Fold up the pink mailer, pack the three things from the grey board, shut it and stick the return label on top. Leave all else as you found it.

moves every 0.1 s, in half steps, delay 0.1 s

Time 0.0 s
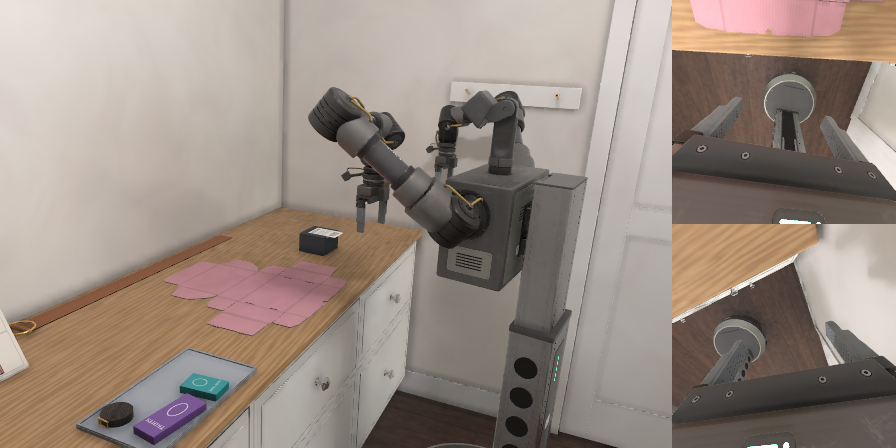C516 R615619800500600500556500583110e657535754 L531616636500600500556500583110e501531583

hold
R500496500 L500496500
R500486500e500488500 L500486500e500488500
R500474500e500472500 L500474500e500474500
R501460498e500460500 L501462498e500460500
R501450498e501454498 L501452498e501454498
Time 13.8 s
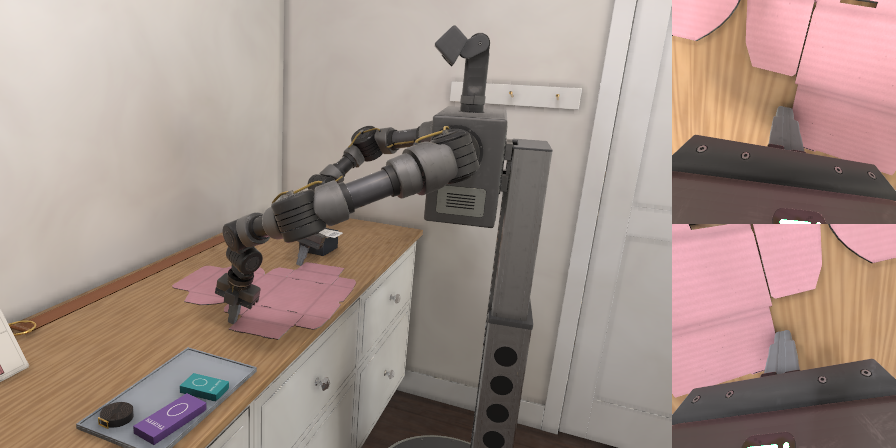C516 R475677714473596494408476530000e533570747 L438677598480596520592525470000e484583540

R513502494500496500500 L529502488501496498500
R508502496 L516502495
R503498499499498497500 L505496497
R498474499 L497474501
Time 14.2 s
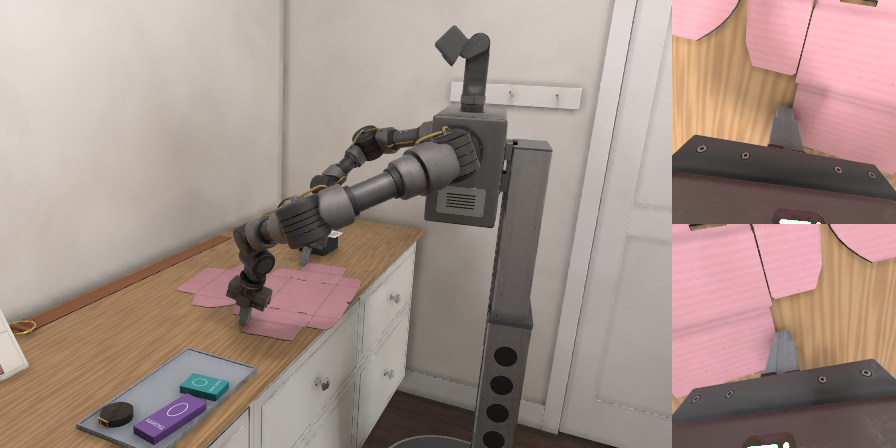C516 R478677713473596494407475527000e533570748 L444677595480596520593526473000e487583534

R492450498498500499540 L496448505
R490444472496500499540 L525442514503500499500
R496460442492500493540e480474479 L558456523504502495500e502480480
R493474418490498493540e470486463 L581472528506502494500e506492481
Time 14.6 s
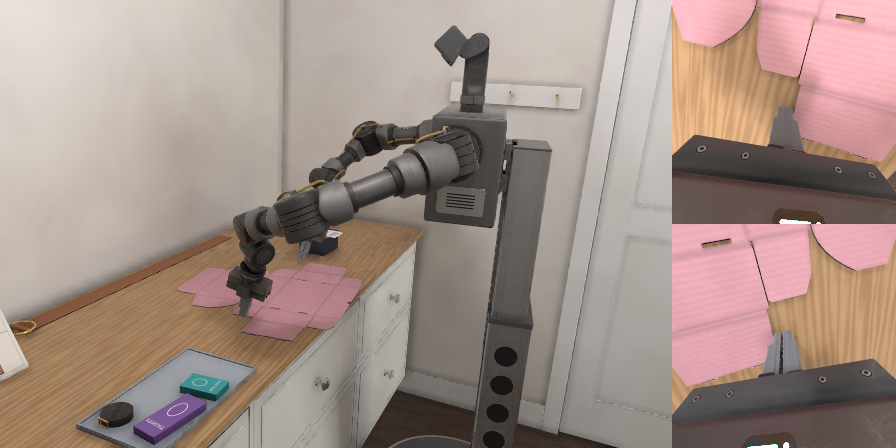C516 R477669711474596492407477527009e533565749 L446669597480596521593525473000e486579532

R491486411488498492540e470498457 L589482531508502494500e508498482
R487498410486498491540e471512453 L596494529508502494500
R486508412486500491540e472518449 L596500529508502496500
R484516413488500492540 L596506527508502494500
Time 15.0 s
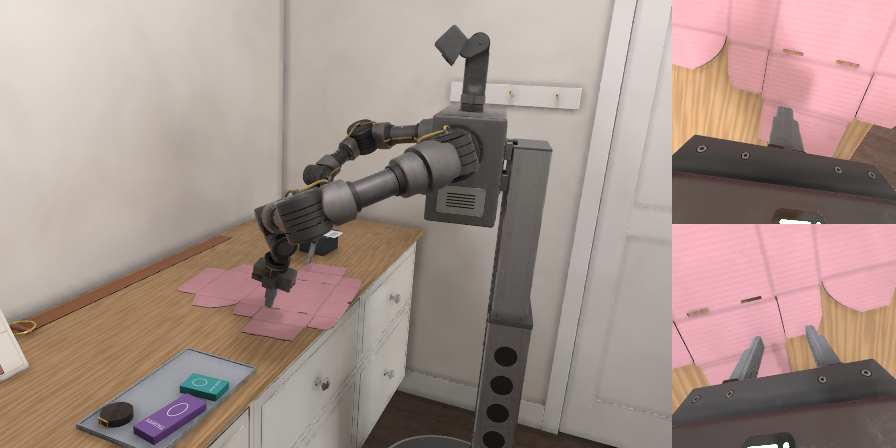C516 R475666694480596483405485528066e527564740 L464665602484595526594523473000e488579528

R484518411488498492529 L598506527508502494500
R483518410486498491500 L596504527508502494500
R484518411486498491500 L598506527508502494500
R485516424489500494500 L598506527508502494500
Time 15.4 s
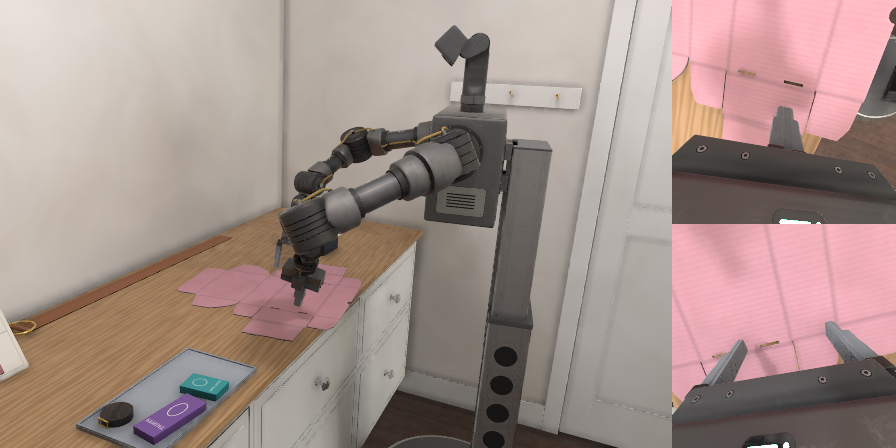C516 R472669676486596474404494528110e521570728 L483666608487594531594521473000e490584526

R487512435491500495500 L598506527506502496500
R492510453493500496500 L596504527506502496500e504528520
R496508467 L598506527508502494500e508532521
R497512484498500499500 L592514527509504497500
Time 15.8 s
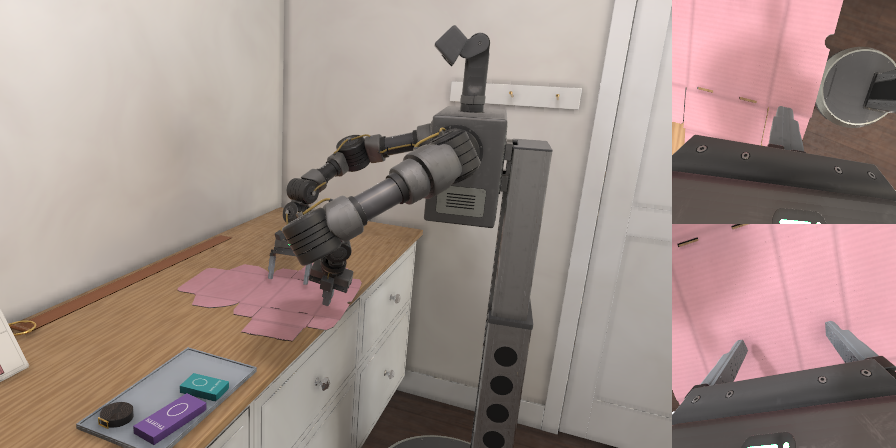C516 R469672662491594468404500528110e519575716 L504667613491593536594519473000e492590529

R497518495 L583526529511504499500
R500518500 L552544527515504507500
R502514501 L519562521520504515500
R502516501 L496562507517502518500
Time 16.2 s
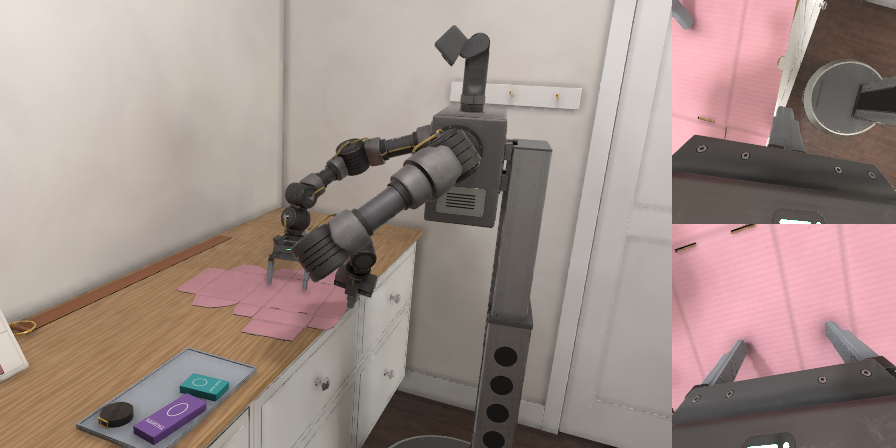C516 R468675660491594467404500528110e518577713 L519670619493591542594520472000e499602530

R501520498 L485550500513502517500
R500522500 L487528502509500511500
L489514501504500506500
hold
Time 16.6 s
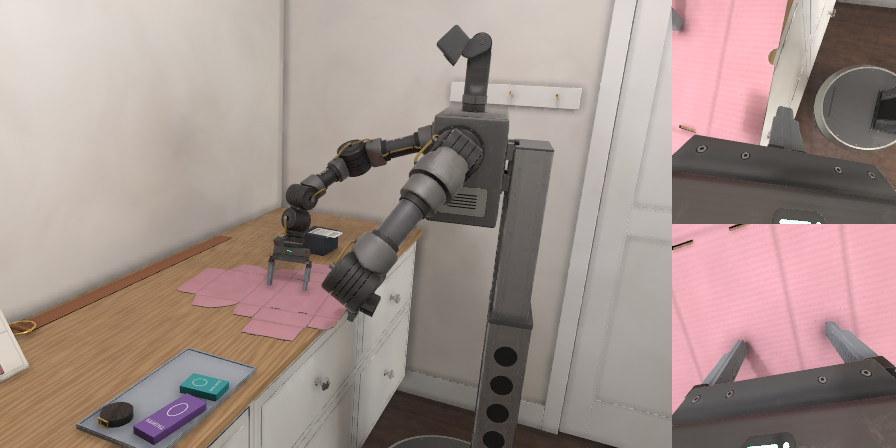C516 R469676660491594467404500528109e519578713 L519682620484584551590533474000e514612521

hold
hold
L496500501
hold
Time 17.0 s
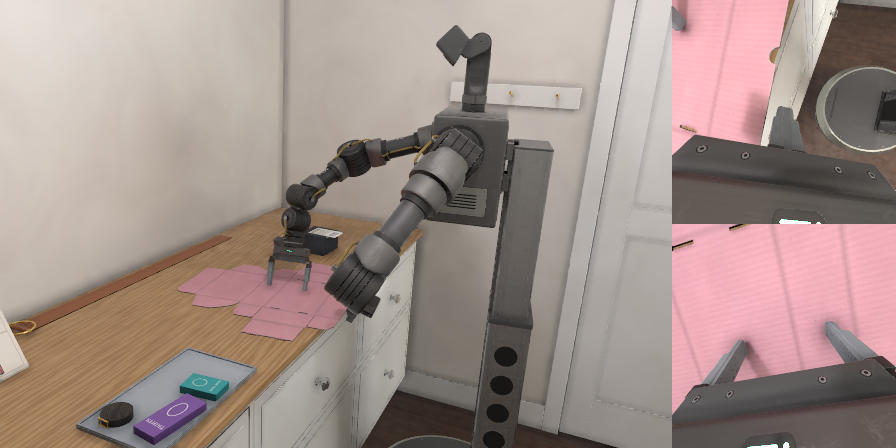C516 R469676660491594467404500528109e519578713 L519682620483584552590534474000e514612520

L493500502
L491500501
hold
hold
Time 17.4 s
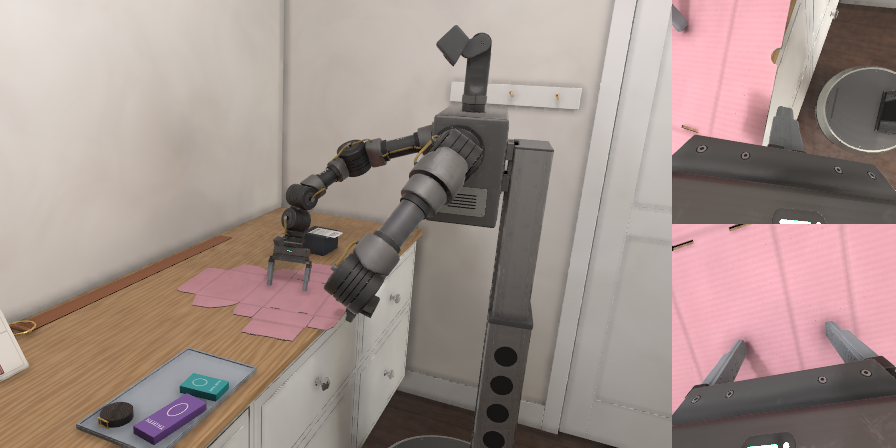C516 R469676660491594467404500528109e519578713 L518682621483584552590535474000e514612520

L496502501
hold
L493502502
L483502507
L475496511
L480478508
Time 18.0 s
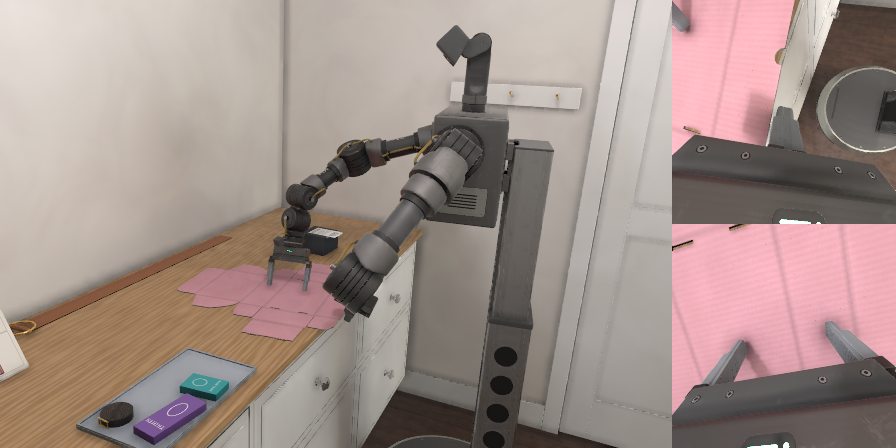C516 R469676660491594467404500528109e519578713 L517682621483584552590535474000e514612520

L488460505
L481446507500498500500
L472442510e453460516
L460440514
